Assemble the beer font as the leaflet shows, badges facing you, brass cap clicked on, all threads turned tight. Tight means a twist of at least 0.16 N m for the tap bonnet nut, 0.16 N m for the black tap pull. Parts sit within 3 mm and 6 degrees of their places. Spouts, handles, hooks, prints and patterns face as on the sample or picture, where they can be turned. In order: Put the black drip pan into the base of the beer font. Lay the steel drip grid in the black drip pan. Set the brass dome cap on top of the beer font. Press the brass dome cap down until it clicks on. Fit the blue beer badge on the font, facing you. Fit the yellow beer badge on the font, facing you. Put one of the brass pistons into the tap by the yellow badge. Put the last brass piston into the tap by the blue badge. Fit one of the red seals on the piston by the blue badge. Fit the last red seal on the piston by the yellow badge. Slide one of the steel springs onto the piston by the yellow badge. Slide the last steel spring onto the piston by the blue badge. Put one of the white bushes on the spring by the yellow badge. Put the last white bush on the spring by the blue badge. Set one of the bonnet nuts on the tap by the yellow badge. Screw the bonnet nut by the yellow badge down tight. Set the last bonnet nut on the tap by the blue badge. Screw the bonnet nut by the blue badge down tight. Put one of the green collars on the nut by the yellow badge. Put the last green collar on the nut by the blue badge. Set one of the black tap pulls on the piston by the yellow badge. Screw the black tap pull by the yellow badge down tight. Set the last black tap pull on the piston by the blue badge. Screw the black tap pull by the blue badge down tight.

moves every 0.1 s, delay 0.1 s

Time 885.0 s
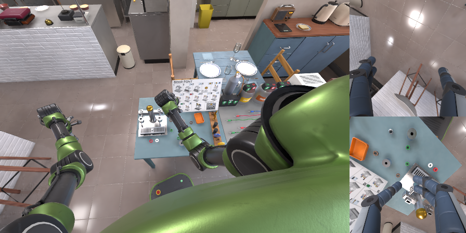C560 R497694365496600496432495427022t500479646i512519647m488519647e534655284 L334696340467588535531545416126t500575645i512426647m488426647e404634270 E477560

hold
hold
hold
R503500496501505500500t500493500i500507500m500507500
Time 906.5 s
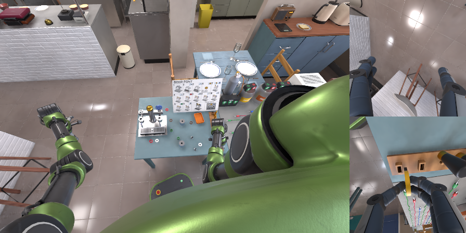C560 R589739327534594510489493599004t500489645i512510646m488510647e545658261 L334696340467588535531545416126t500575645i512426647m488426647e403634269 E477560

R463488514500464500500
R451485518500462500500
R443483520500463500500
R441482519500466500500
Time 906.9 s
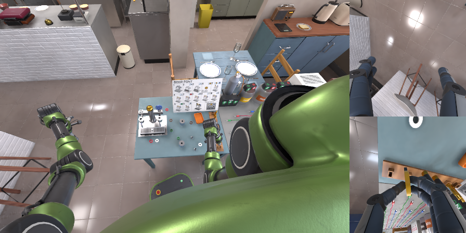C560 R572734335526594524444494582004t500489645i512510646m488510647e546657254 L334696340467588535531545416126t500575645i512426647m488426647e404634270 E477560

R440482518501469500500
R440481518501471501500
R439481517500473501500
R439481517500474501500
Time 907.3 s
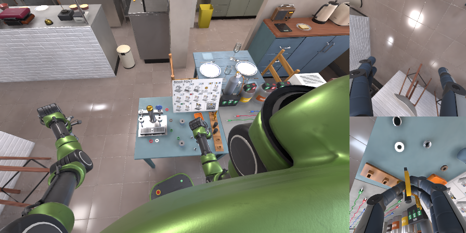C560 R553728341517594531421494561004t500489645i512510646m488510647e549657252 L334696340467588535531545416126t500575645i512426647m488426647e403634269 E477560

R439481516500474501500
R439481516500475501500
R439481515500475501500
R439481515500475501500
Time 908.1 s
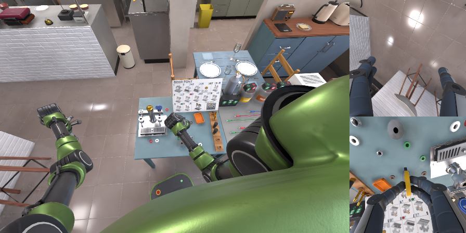C560 R507715353494594534400494500004t500489645i512510646m488510647e546658265 L334696340467588535531545416126t500575645i512426647m488426647e404634269 E477560

R440482517500474501500
R440483518501474500500
R440484519501472500500
R440485520501471501500
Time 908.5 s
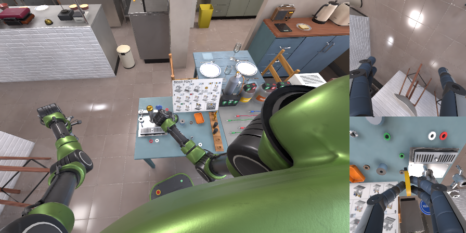C560 R488710359485594532404494472004t500489645i512510646m488510647e538657273 L335696340467588535531545416126t500575645i512426647m488426647e404634269 E477560

R440486521500471501500
R441487523500470501500
R441488526500468501500
R442490528500466501500
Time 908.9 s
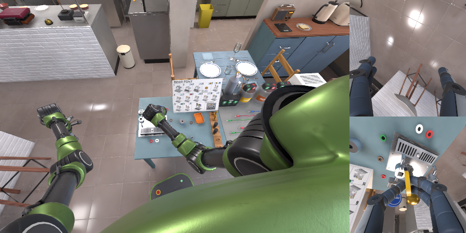C560 R466706368474594523420493440004t500489645i512510646m488510647e528654283 L335696340467588535531545416126t500575645i512426647m488426647e404634269 E477560

R444492531500464501500
R446494533501462501500
R451497534501460501500
R458499533501458501500
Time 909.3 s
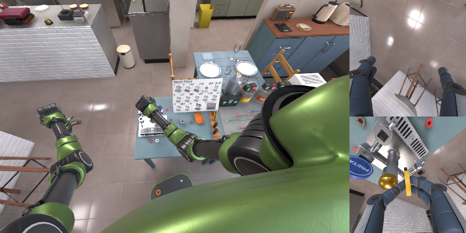C560 R446704379467594509455493411004t500489645i512510646m488510647e517648295 L335696340467588535531545416126t500575645i512426647m488426647e404634269 E477560

R468500528500459501500
R479500523500462501500
R489501514501471501500
R497501507501480501500
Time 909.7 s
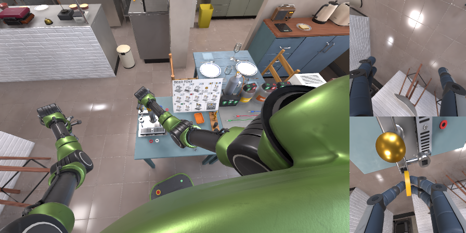C560 R436705387466594492503492400004t500489645i512510646m488510647e511639307 L335696339467588535531545416126t500575645i512426647m488426647e404634268 E477560

R501501501
R502499500500496501500i500494498m500492497
R501499499
hold
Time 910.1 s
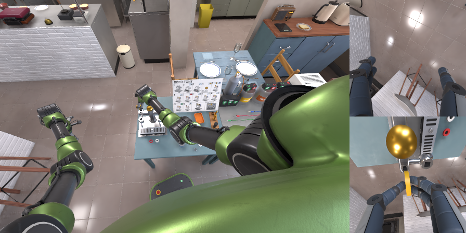C560 R436705387466593490509492401004t500489645i512510647m488510647e511639309 L335696339467588535531545416126t500575645i512426647m488426647e404634269 E477560

hold
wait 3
R503498498
hold
hold
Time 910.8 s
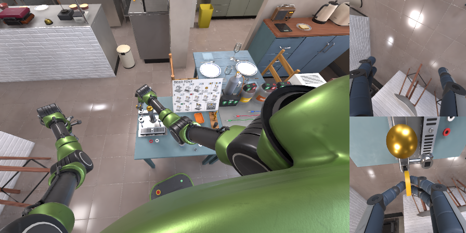C560 R436705387466593490509492401004t500489645i512510647m488510647e511639308 L335696339467588535531545416126t500575645i512426647m488426647e404634269 E477560

hold
R501500501500499500500
R501502502
R501506501
R502511500
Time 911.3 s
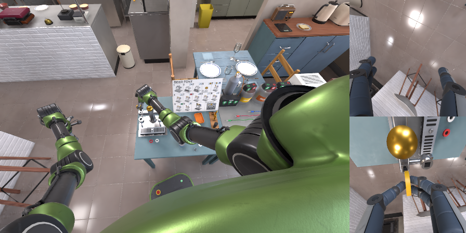C560 R436705388466593489510492401004t500489645i512510647m488510647e511638309 L335696339467588535531545416126t500575645i512426647m488426647e404634269 E477560

R502513499
R502512499501500500500
R502508499
hold
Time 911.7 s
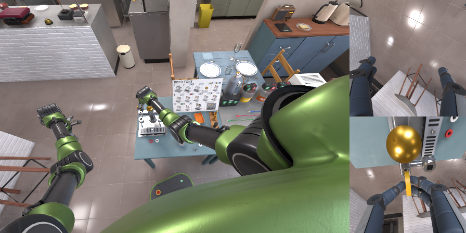C560 R437710388466594490510493401004t500489645i512510647m488510647e510638310 L335696339467588535531545416126t500575645i512426647m488426647e404634269 E477560

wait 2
Rt500507497i500495498m500494497
R501498499t500502499i500498499m500498499
Rt500499500i500501500m500501500
Rt500498500i500502500m500502500
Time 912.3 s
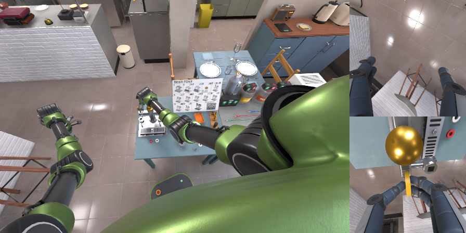C560 R437710388466594490510493401005t500488645i512511647m488510647e510638310 L335696339467588535531545416126t500575645i512426647m488426647e404634269 E477560

Rt500497500i500504500m500503500
Rt500496500i500504500m500504500
Rt500494500i500506500m500507500
Rm500505500
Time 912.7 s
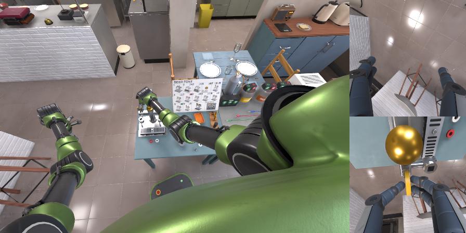C560 R436710388466594490510493401014t500484645i512515647m488515647e510638310 L335696339467588535531545416126t500575645i512426647m488426647e404634269 E477560

hold
Ri500501500
hold
R502498499
R502491499
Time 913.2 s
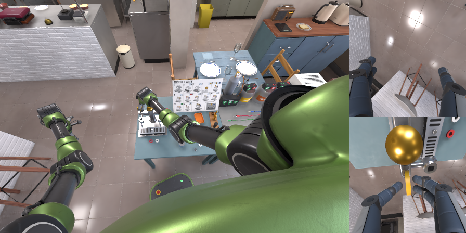C560 R436710388466594490510493401020t500481645i512518647m488518647e510638310 L335696339467588535531545416126t500575645i512426647m488426647e404634269 E477560

R502484499
R502476499500501500500
R503473499500502500500
R510477499499508498500
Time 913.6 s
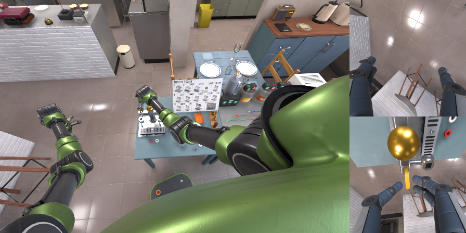C560 R437704388466594490509493401020t500481645i512518647m488518647e511639308 L335696339467588535531545416126t500575645i512426647m488426647e404634269 E477560

R521484499499514496500
R539492499499518494500
R554495499499519494500
R565497499499517494500
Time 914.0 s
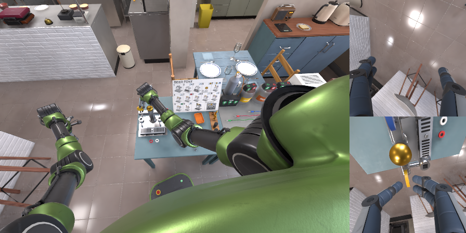C560 R448700388470595495490492401020t500481645i512518647m488518647e516643304 L335696339468588535531545416126t500575645i512426647m488426647e404634269 E477560

R569499500498515495500
R569502499498512496500
R568505500498511496500
R568507499499510496500
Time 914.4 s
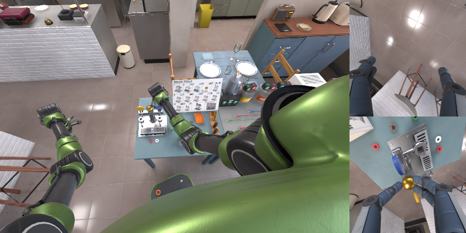C560 R471700388475597498473491404020t500481645i512518647m488518647e526649298 L335696340467588535531545416126t500575645i512426647m488426647e404634269 E477560

R568508499499510496500
R568509499499510497500
R567510499498509497500
R567512499498509497500
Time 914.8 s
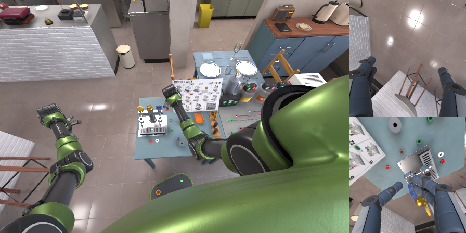C560 R495703387478598499461491408020t500481645i512518647m488518647e535653292 L335696340467588535531545416126t500575645i512426647m488426647e404634269 E477560

R567513499498509497500
R567514500499509497500
R567514500499509497500
R566515500499508497500
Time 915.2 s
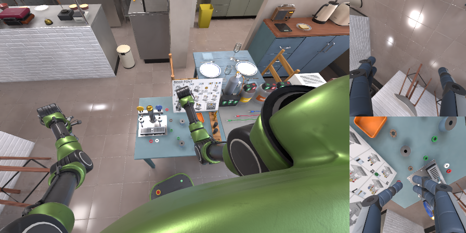C560 R521709387481598500450490414020t500481645i512518647m488518647e541655288 L334696340467588535531545416126t500575645i512426647m488426647e404634269 E477560

R566515499498508498500
R566517499498509498500
R566518500498509497500
R566518500498509497500
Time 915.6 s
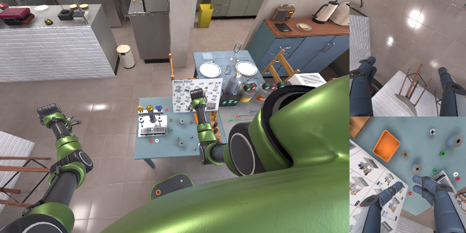C560 R541714387483599499442489419020t500481645i512518647m488518647e545655287 L334696340467588535531545416126t500575645i512426647m488426647e404634269 E477560

R566518500498509497500
R565518500498510497500
R565519500498510497500
R565520501498511497500
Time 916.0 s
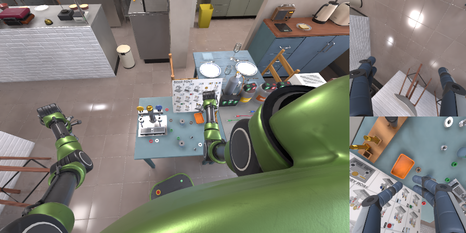C560 R563721387486599498433489427020t500481645i512518647m488518647e550654290 L334696340467588535531545416126t500575645i512426647m488426647e404634269 E477560

R564520501498512497500
R561520501497515496500
R554518501496516496500
R539514501496515497500
